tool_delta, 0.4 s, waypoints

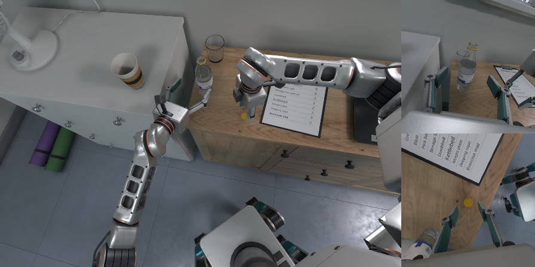R 89 721 334, 0 100 0, 31 0 -95, 56. L -99 634 392, 41 31 86, 90 0 -43, 109. Camera 786, -11 94 32, 99 11 0

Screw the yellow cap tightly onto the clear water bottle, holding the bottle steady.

R499501518500500500497 L499500524
